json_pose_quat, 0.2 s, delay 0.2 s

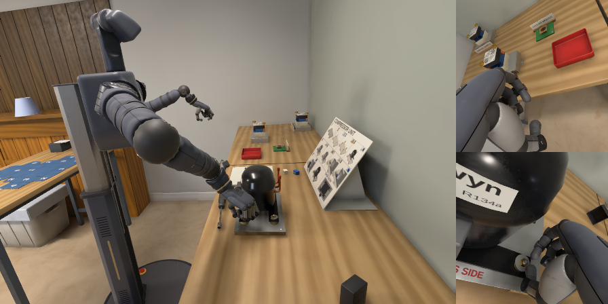R 411 -351 39, 0 0 -100, 83 -56 0, 1, tips 18 35 106, 18 59 108, 6 43 75, -10 40 66, -22 39 60. L 427 479 233, 0 0 -100, -100 0 0, 17, tips 17 -24 107, 17 -70 108, 6 -43 74, -10 -40 66, -21 -39 59. Base. Camera 219 -1053 538, 20 92 -32, 97 -24 -8
{"right": {"position": [0.411, -0.351, 0.039], "rotation": [0.000, -0.883, -0.469, 0.000], "gripper": 0.001, "thumb": [0.018, 0.035, 0.106], "index": [0.018, 0.059, 0.108], "middle": [0.006, 0.043, 0.075], "ring": [-0.010, 0.040, 0.066], "little": [-0.022, 0.039, 0.060]}, "left": {"position": [0.427, 0.479, 0.233], "rotation": [0.001, -0.707, 0.707, -0.002], "gripper": 0.017, "thumb": [0.017, -0.024, 0.107], "index": [0.017, -0.070, 0.108], "middle": [0.006, -0.043, 0.074], "ring": [-0.010, -0.040, 0.066], "little": [-0.021, -0.039, 0.059]}, "base": [0.000, 0.000, 0.000]}

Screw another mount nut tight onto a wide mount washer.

{"right": {"position": [0.412, -0.331, 0.039], "rotation": [0.000, -0.883, -0.469, 0.001], "thumb": [0.019, 0.035, 0.107], "index": [0.018, 0.059, 0.107], "ring": [-0.010, 0.040, 0.067], "little": [-0.021, 0.039, 0.061]}, "left": {"position": [0.429, 0.480, 0.232], "rotation": [0.000, -0.707, 0.707, -0.001], "ring": [-0.010, -0.041, 0.066]}}
